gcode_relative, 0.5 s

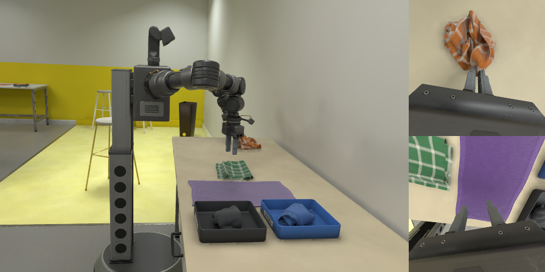R 399 -422 1002, 0 1 -100, 34 -94 -1, 43. L 599 370 936, 31 -32 -89, -70 -72 1, 7. Base. Camera 56 -1819 1385, 15 96 -22, 99 -14 5

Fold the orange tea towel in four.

T2 G91 G1 X-8.0 Y-20.2 Z78.8 A2.8 B4.3 C2.8 S5.0
